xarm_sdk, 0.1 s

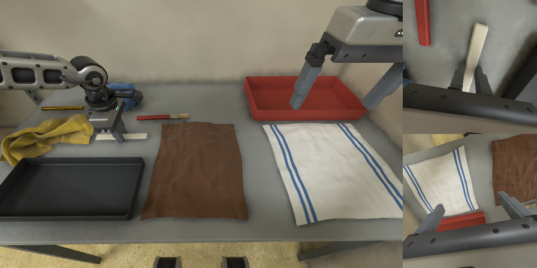R 341 -215 245, 0 0 -100, 0 100 0, 110. L 469 248 12, 0 0 -100, -100 -4 0, 21. Base. Head 0 49. Camera 118 0 417, 66 0 -75, 0 -100 0
right.set_servo_cartesian([341.4, -214.5, 245.1, 180.0, 0.0, -180.0])
right.set_gripper_position(850)
left.set_servo_cartesian([469.1, 248.2, 12.0, 180.0, -0.2, -88.0])
left.set_gripper_position(164)
base.move(0.0, 0.0, 0.0)
head.move(-0.1, 48.7)

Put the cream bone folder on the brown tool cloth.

right.set_servo_cartesian([341.4, -214.6, 245.3, 180.0, 0.0, -180.0])
left.set_servo_cartesian([469.1, 246.2, 24.0, 180.0, -0.2, -88.0])
left.set_gripper_position(119)
base.move(-0.2, 0.0, 0.0)
head.move(-0.1, 48.9)
